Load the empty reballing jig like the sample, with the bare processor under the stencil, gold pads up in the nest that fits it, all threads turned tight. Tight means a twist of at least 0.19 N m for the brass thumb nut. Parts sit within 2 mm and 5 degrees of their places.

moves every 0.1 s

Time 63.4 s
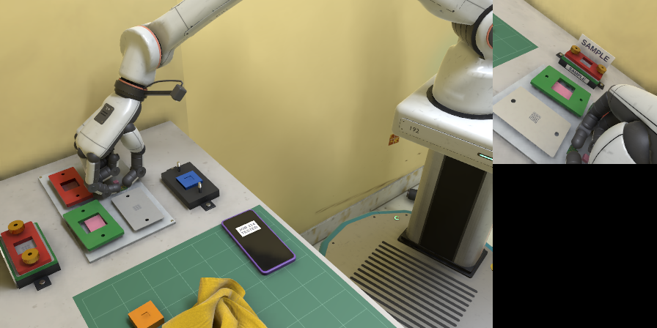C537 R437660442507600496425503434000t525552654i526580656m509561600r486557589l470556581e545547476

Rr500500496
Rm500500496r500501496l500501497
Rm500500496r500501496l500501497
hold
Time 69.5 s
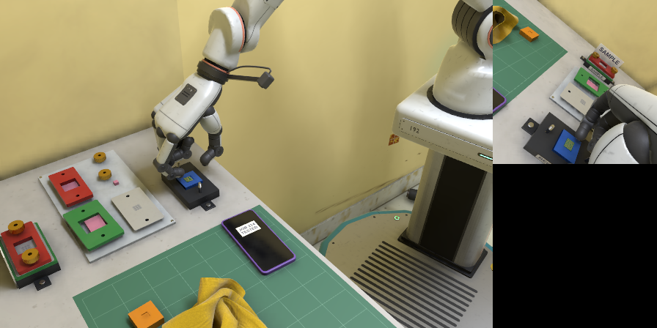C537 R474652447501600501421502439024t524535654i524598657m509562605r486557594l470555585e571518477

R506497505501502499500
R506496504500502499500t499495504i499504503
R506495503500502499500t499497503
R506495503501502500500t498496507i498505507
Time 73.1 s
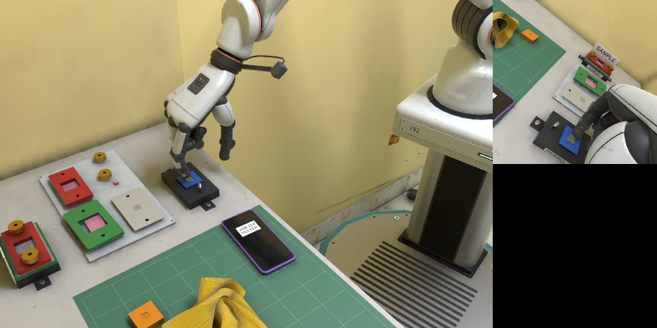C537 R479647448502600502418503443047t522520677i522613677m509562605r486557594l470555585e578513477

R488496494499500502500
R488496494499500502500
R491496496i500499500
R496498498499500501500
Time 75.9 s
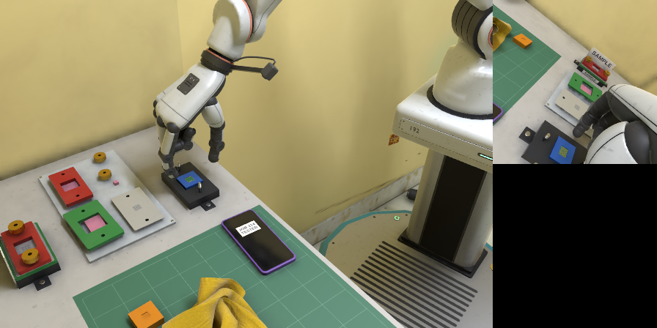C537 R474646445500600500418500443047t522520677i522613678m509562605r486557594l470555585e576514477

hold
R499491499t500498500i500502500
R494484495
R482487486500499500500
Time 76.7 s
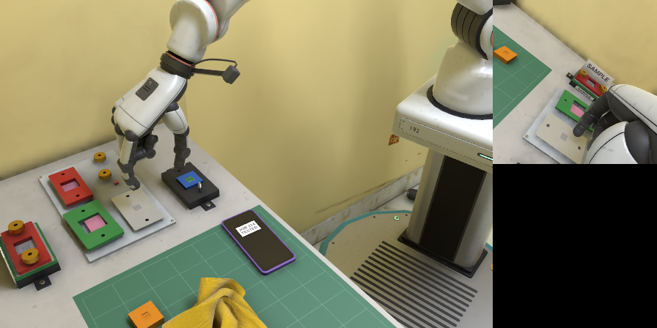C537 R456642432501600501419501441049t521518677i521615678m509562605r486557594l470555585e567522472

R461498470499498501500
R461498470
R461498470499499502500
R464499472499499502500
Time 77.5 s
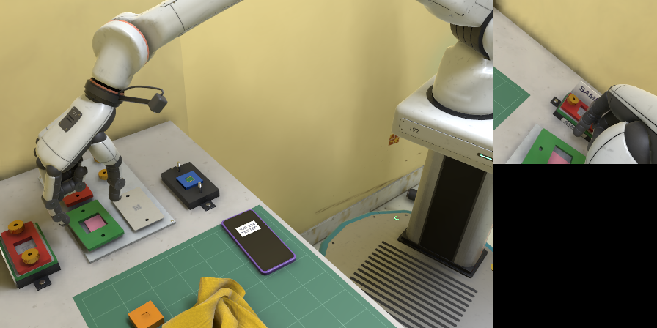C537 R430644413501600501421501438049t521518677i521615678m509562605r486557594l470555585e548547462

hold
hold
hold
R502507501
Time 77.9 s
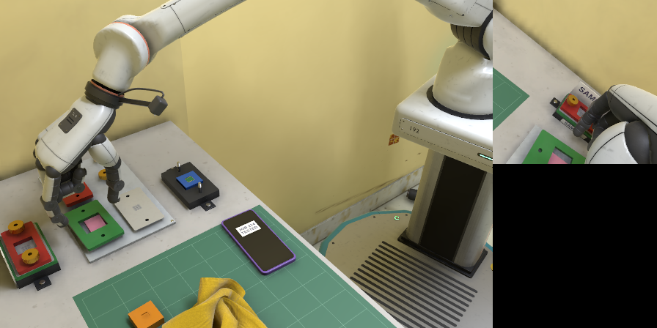C537 R430645413500600500421500438049t521518677i521615678m509562605r486557594l470555585e547548462

R501516502
R501520502500499500500
R501516501
R502510500
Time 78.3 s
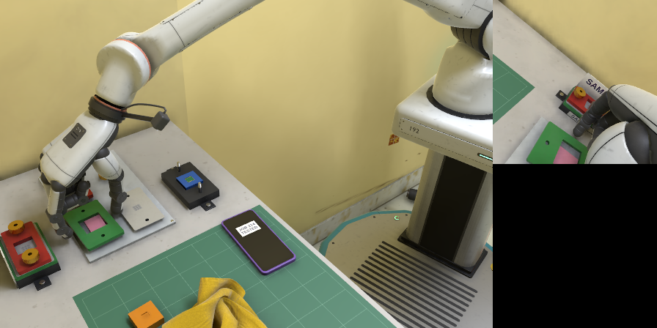C537 R430653413500600500422500437049t521518677i521615678m509562605r486557594l470555585e546551462

R501506500
R501503501
R501501501
hold
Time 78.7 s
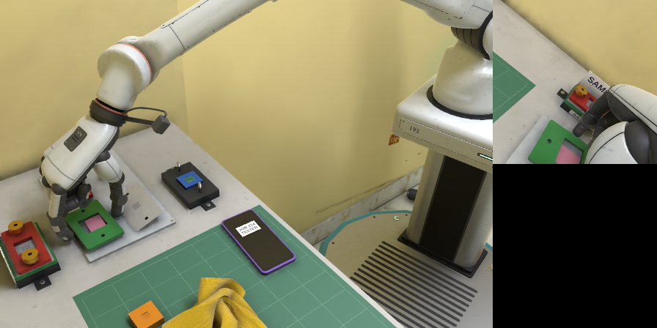C537 R430654413500600500422500438049t522518677i521615678m509562605r486557594l470555585e545552462

Rt500502499i500497499
Rt500504498i500498500
Rt500507499i500494500m500500498r500501498l501500498
Rt500510499i500491500m500499495r500500496l501501496
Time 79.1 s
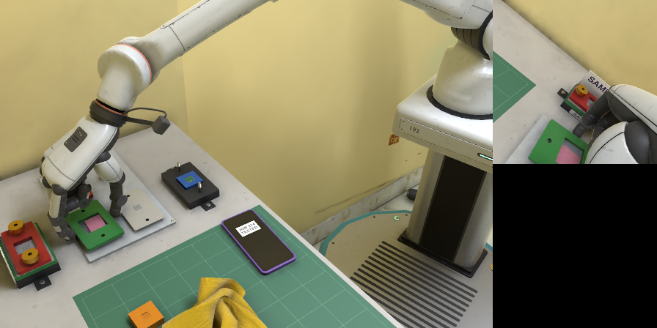C537 R430654413500600500422500438044t522522676i521611678m509562604r486557593l470555584e545552462

Rr500500496
Rm500500495r500500496l501501496
Rm500500495r500500496l501501496
Rr500500496
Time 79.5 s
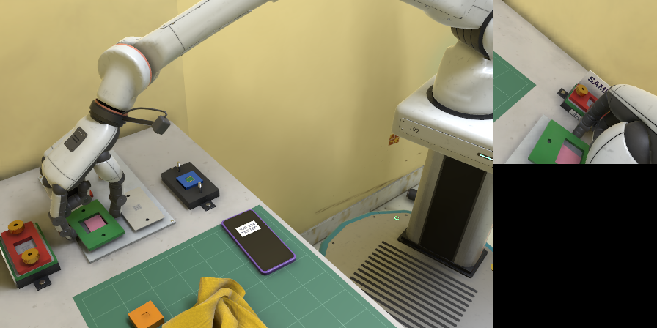C537 R430654413500600500422500438042t522523676i521610678m509561597r486557588l470557578e545552462

Rm500500496r500501496l500501497
Rm501500496r499501496l500501497
hold
Rm500501496r499501496l500501497
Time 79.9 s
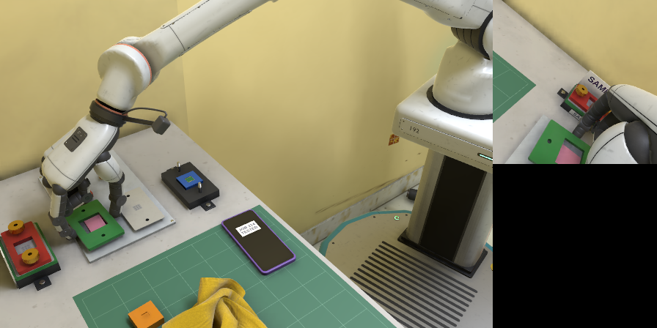C537 R430654413500600500422500437042t522523676i521610678m510561593r486558583l470558575e545552462

hold
R501497500m500501497l500501497
R501488500m500502498r500502498
R502477501
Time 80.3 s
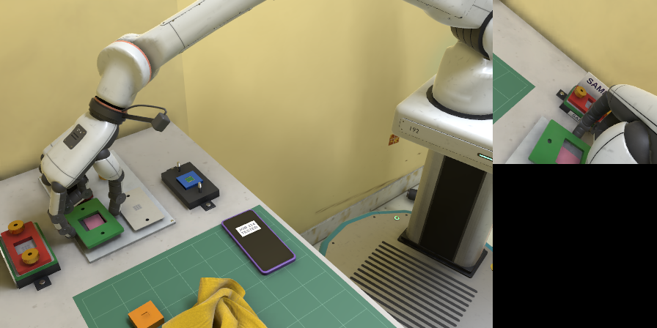C537 R430651413500600500422500437043t522523676i521610678m509563589r486559580l469559572e546551462

R507470504
R514470509500501500500r500502499
R527480519
R538491527500502499500
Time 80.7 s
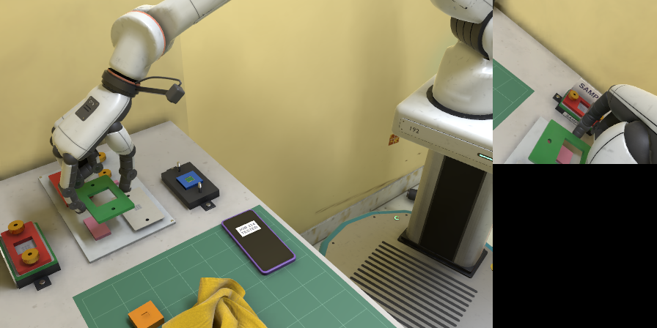C537 R438642419499600500421499439043t521523676i521610678m509564589r486561579l469559572e552539464

R545498531500502499500
R546499531500502499500
R546500532
R546500532501501499500
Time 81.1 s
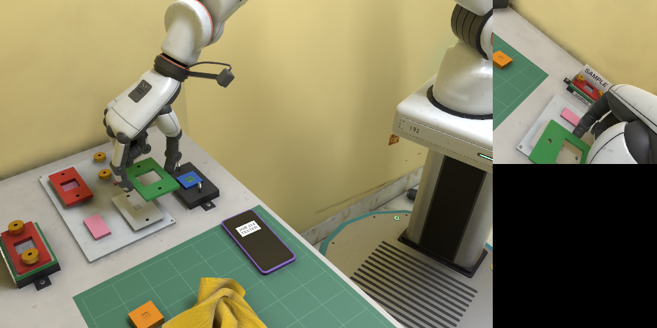C537 R457642432499600499419499441043t521523676i521610678m509564589r486561579l469559572e565523471

R544499531501502499500
R540500527
R528507519
R515512511500500498500
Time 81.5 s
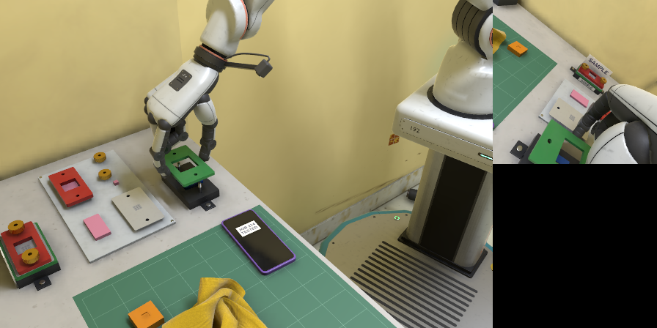C537 R471643442498600500418498443043t521523676i521610678m509564589r486561579l469559572e576515476

R506510504
hold
hold
hold
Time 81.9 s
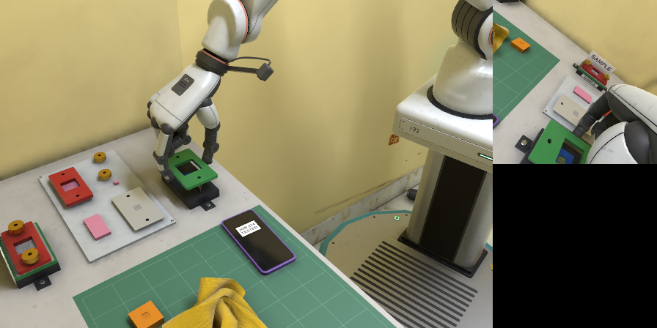C537 R472645443500600500418500443043t521523676i521610678m509564589r486561579l469559572e575515476

R501501500501500499500
R501502500
R501502500501500500500
R501501500
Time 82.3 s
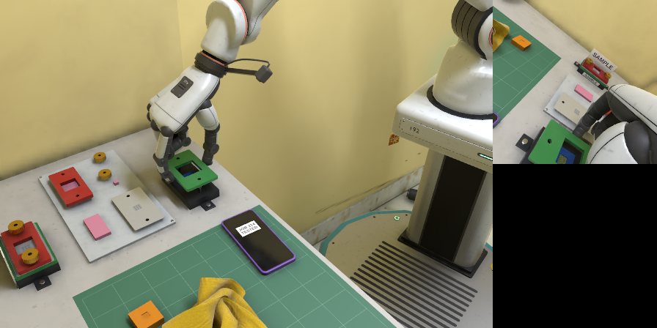C537 R472646443501600501418501443043t521523676i521610678m509564589r486561579l469559572e574515475

R501501500
R501502501
R501503501
R501505500
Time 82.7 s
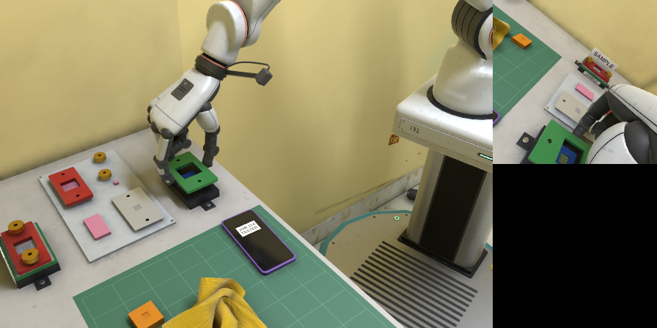C537 R472648443501600501418501443043t521523676i521610678m509564589r486561579l469559572e573516475

R501505500
R501504500
R501502500
hold
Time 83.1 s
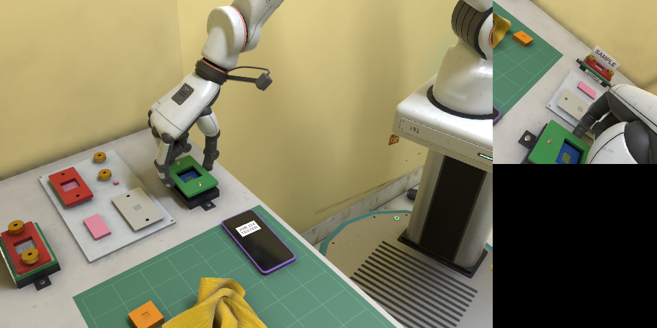C537 R472650443501600501418501443043t521523676i521610678m509564589r486561579l469559572e572517475

hold
R502499500
hold
R502499501
R501499502
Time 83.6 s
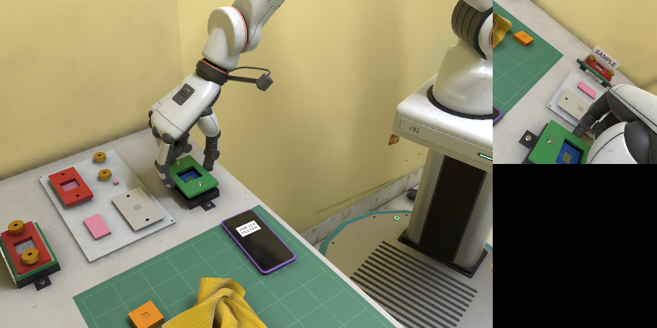C537 R472650443500600501418501443043t521523676i521610678m509564589r486561579l469559572e572517475

R500500501
hold
R500500499
R501500500
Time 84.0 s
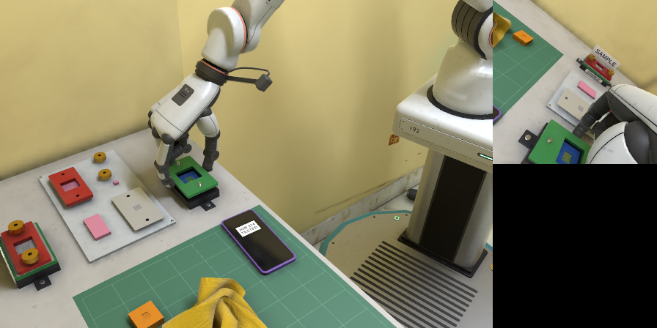C537 R472650443500600501418501443043t521523676i521610678m509564589r486561579l469559572e572517475

R502501500
hold
hold
hold
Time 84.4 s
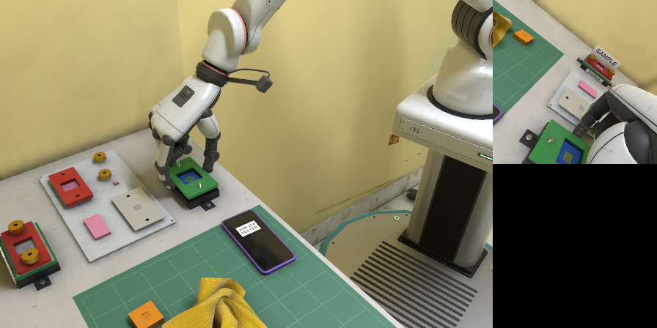C537 R472651443500600501418501443043t521523676i521610678m509564589r486561579l469559572e572517475

R501500500
R501502501
R501503501
R501503500t500505500i501495500
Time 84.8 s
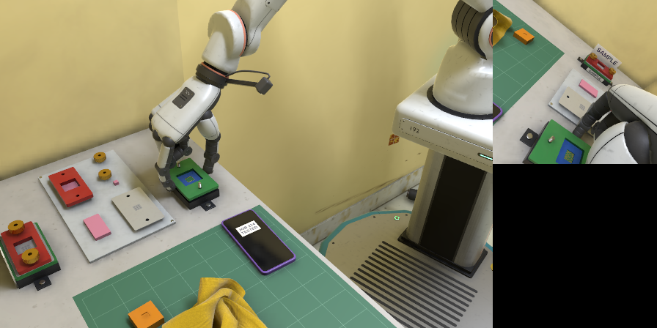C537 R472652443501600501418501443043t521523676i521610678m509564589r486561579l469559572e571518475

R501501500t500502500i500498500
Rt500499500i500501500
Rt500499500i500501500
Rt500498500i500502500
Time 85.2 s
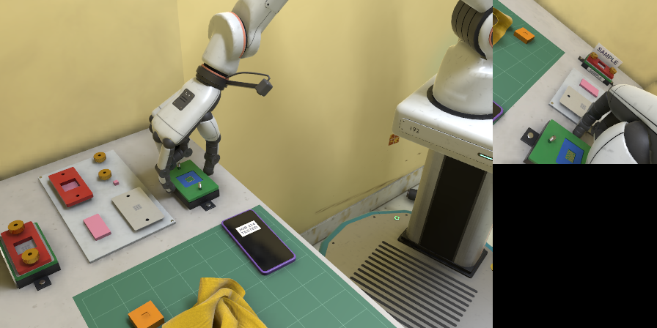C537 R472653443500600501418501443045t521522676i521612678m509564589r486561579l469559572e571518475

Rt500498500i500502500
hold
Rt500497500i500502500m500499505r500499502l500499502
Rt500497501i500502500m500498510r500497509l501497507
Rt500497501i500502500m500497511r500498506l501498505
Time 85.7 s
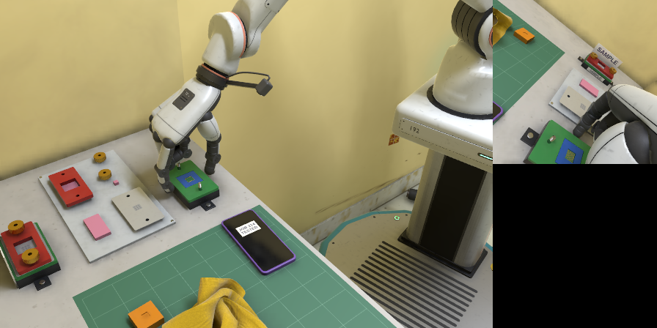C537 R472653443500600501418501443049t521519676i521614678m509563594r486560582l469558574e571518475

Ri500502500m500499510r500496506l501498508
Rt500499500m500500506r500497505
Rm500501504l501499506
Rr500500503l500500503
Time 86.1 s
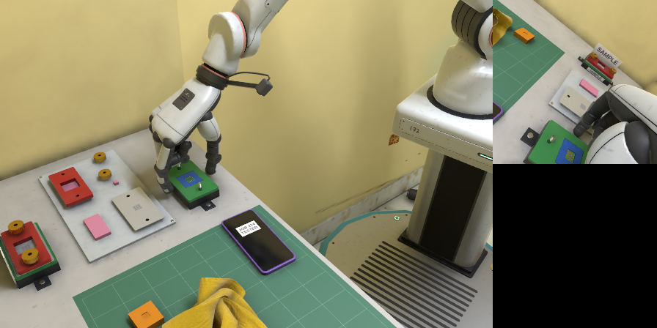C537 R472653443500600501418501443051t521517677i521616678m509562604r486556590l470556582e571518475

R501498500r500501502l500500502
R501489500m500500501r500501502
R501480500r500501502
R501477501499500500500
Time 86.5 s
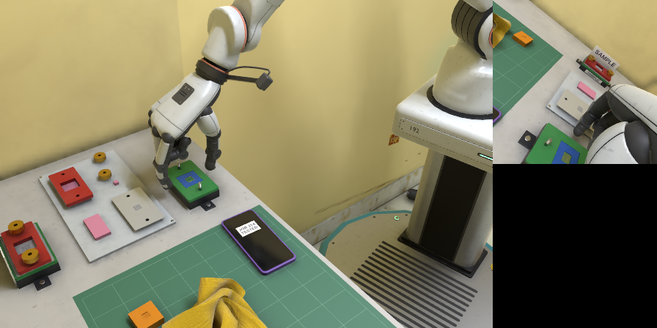C537 R472648443500600501418501443051t521517677i521616678m509562605r486557593l469556584e573516475

R501480501
R501488501
hold
R501499500500500500500
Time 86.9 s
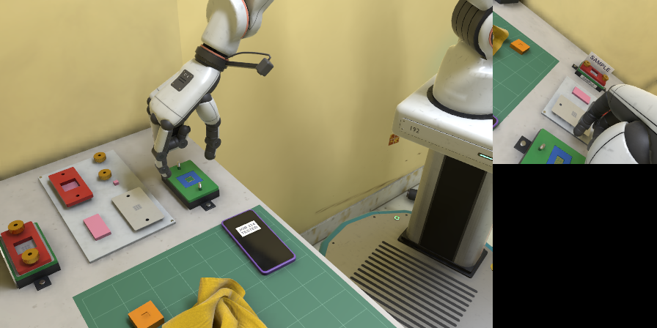C537 R472643443500600500418500443051t521517677i521616678m509562605r486557593l469556584e576514476

hold
R500499499t500503500i500497500
R494499495t500506496i500492491
R487499489t501511488i501488484
R478498482t501508492i500495496l501500500
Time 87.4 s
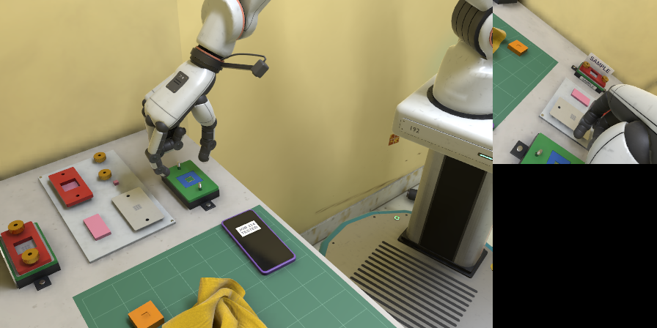C537 R469643441500600500418500443039t522524673i521607670m509562605r486557593l469556584e574516475

R472498477t501504501i501499505m500500497r500500498l501500498
R467497474t499493509i500499496m499500500r500500501l501500500
R466497472t500497501i501498491m500500501
R469499475t500503487m500500502
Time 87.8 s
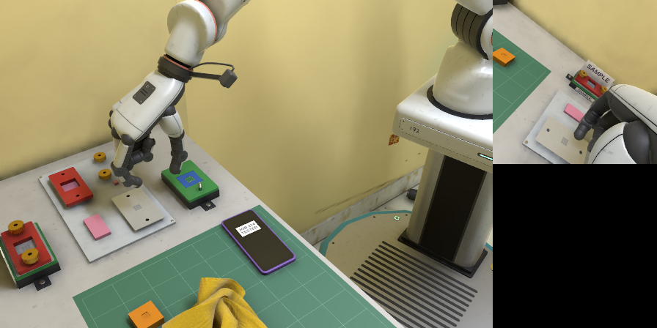C537 R455643430501600501418502443039t522523675i522603665m508562605r486557594l470556584e564524470

R475504480t501504496i500499497m501500500r499500500
R486509488t499502504i500495498m500500496r499501497l500500498
R495512496t500498505i500500499m499500500r499500500l500500501
R500508500t500502492i500502500m500500501r500500501l500500501
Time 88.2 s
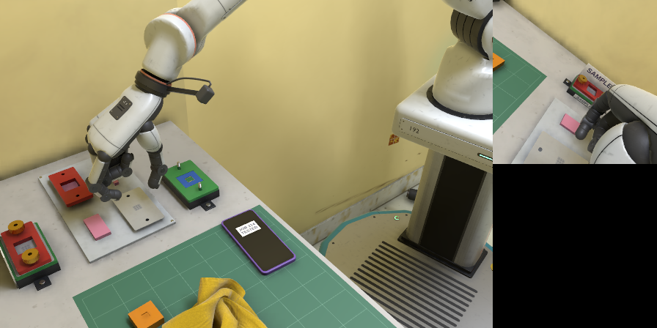C537 R448646424501600501418502442034t522527672i522601661m509562603r486557592l470556583e558530467

Rt499501494i500501500m500500502r500500501l500500501
Rt499504496i501496500m500500497r500501497l500500497
Rt499500497i500500501m500500501r501500500l501500500
R501500500t500500495m500500501r500500501
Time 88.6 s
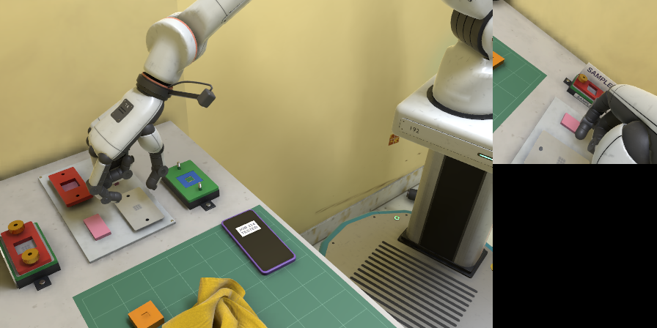C537 R448647424500600500418501443030t522530665i523601662m509562603r486557592l470556583e558530467

R502508501
R503516501499500501500l500500501
R503519501
R502516501
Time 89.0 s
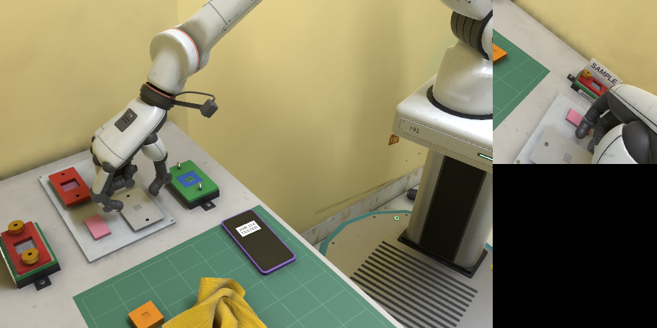C537 R448653424500600499418500443033t522529661i522604663m509562605r486557594l470556585e557532467

R501512501
R501508501t501502495i500498495
R501503500t502505494i501496494
R501502500t500500501
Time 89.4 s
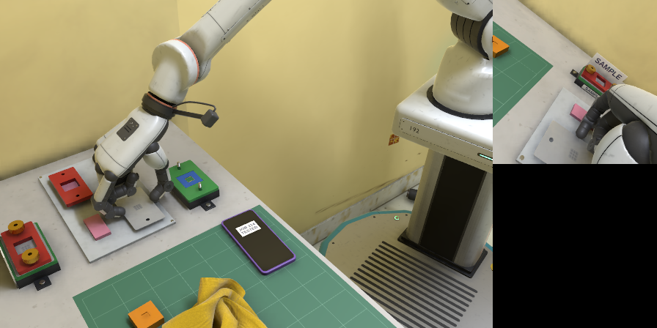C537 R448657425500600499418499443031t523530657i523603659m509562605r486557594l470556585e555534467

R501501500i501495497
R501501500
Rt500502500i500498500m500500499r500500499l500500499
Rt500505498i500497500m500500496r500500496l500500497
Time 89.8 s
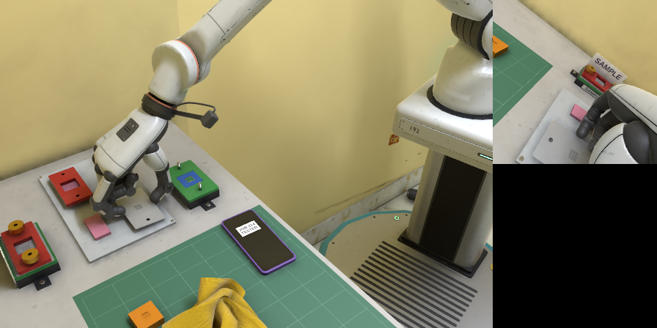C537 R448657424499600499418499443032t523529660i523601657m509562605r486557594l470556585e555534466

Rm500499495l501500496
Rm500500495r500500496l501501496
Rm500500495r500500496l501501496
hold
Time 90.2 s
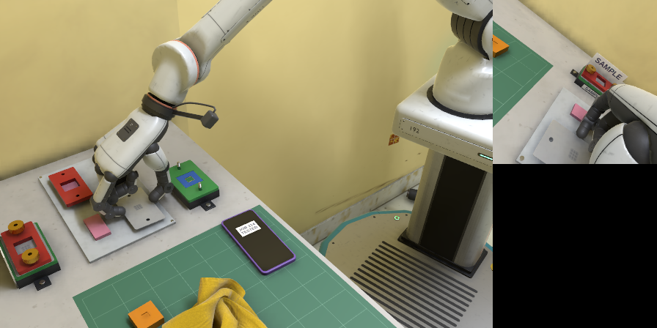C537 R448657424500600499418499443030t522531658i523601657m509562599r486557589l470557580e555534466

R502501501m500500496r500501496l500501497
R502498501m500501496r500501497l500501497
R502495501
R501491500r500502498
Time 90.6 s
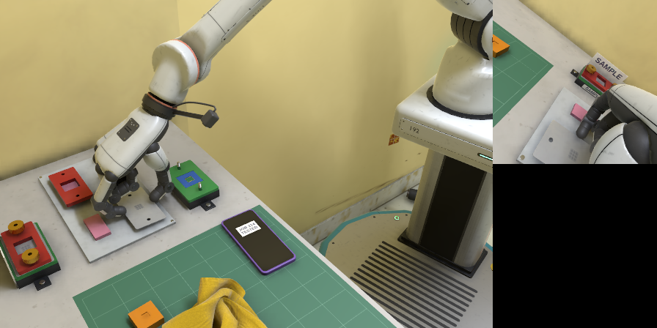C537 R448657425500600499418500443030t522531659i523601657m509563594r486558585l469558576e555534467

R500487500
R501481500
R504476502
R513478509
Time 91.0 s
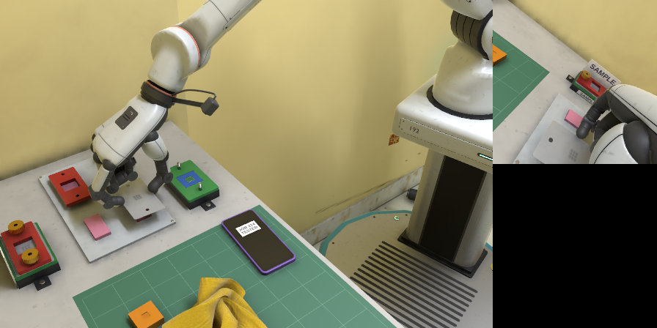C537 R449650425499600499418499443030t522531659i523601657m509563594r486559584l469558576e558530467

R523484518
R532491525
R537496529
R538500529
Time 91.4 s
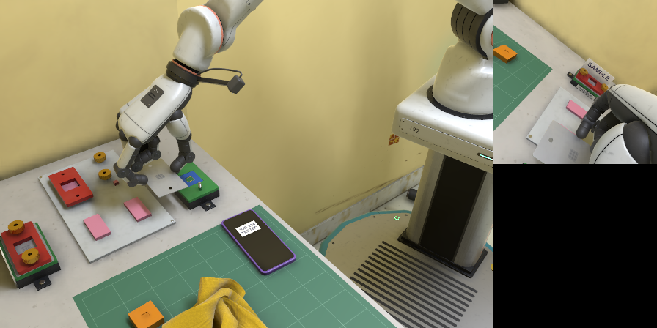C537 R461645434499600499418498443030t522531659i523601657m509563594r486559584l469558576e568520472

R534501526
R525505518
R514509510
R507508504
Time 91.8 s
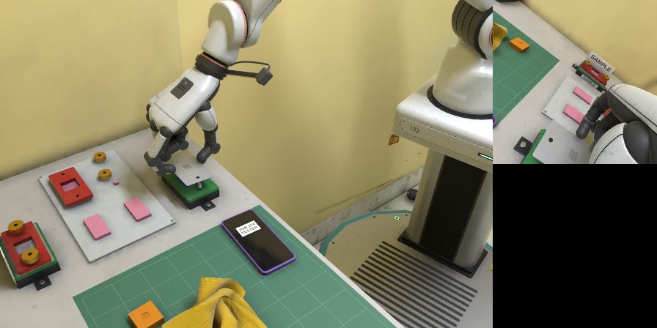C537 R471647442498600499418498443030t522531659i523601657m509563594r486559584l469558576e573516476

R503503502
hold
hold
R500501498502499497500
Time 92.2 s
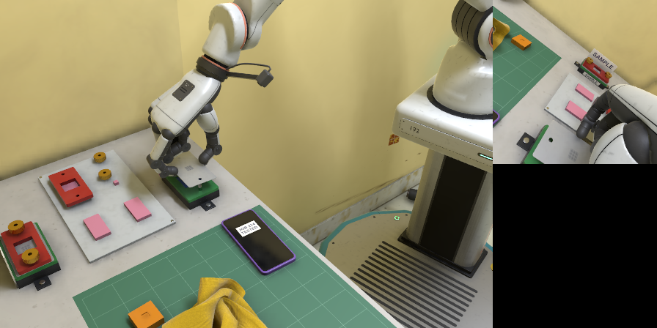C537 R472648443499600499418499443030t522531659i523601657m509563594r486559584l469558576e573516476

R498502498504499494500
R498502500
R500502501
hold
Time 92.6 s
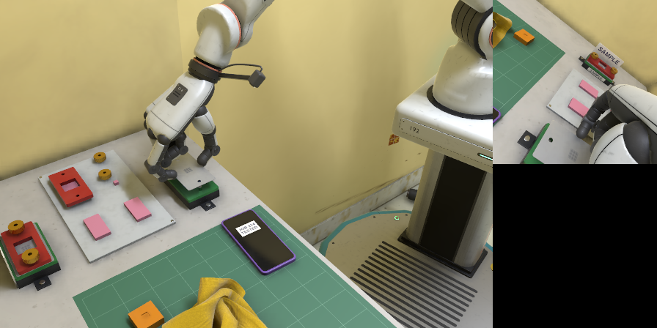C537 R471650442505600503419506442030t522531659i523601657m509563594r486559584l469558576e571518475

R501500500
R501501500
R501502500
R501503500
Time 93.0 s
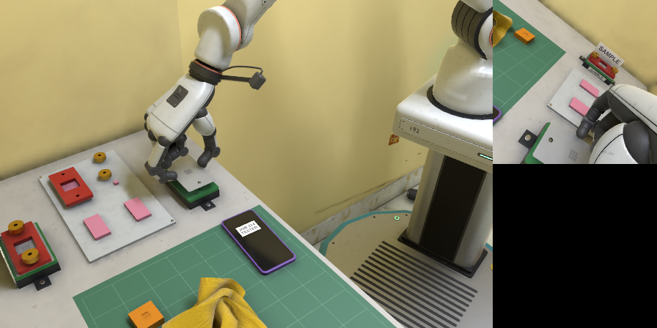C537 R471651442505600503419506442030t522531659i523601657m509563594r486559584l469558576e570518475

R501504500
R502505500
R502505500
R501503500
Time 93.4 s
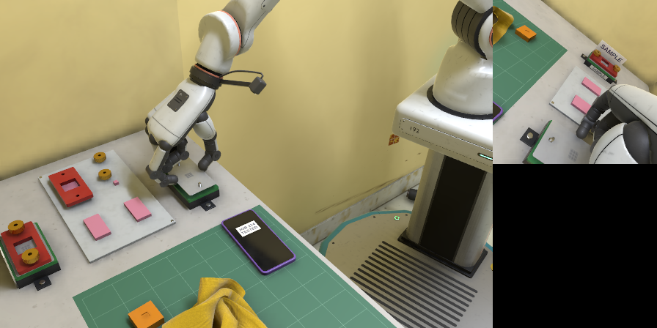C537 R472653442505600503419506442030t522531659i523601657m509563594r486559584l469558576e569519474

hold
R501500500
hold
R502499500
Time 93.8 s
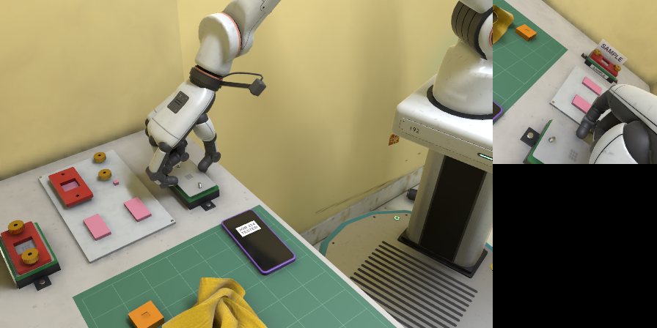C537 R471654442505600503419506442030t522531659i523601657m509563594r486559584l469558576e569519474

R502499501
R501499501
R500499501
hold
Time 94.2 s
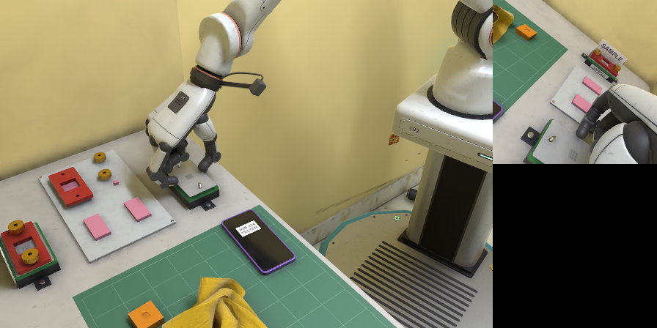C537 R471654443505600503419506442030t522531659i523601657m509563594r486559584l469558576e569519474

R500500500
hold
R501501500
R502500500
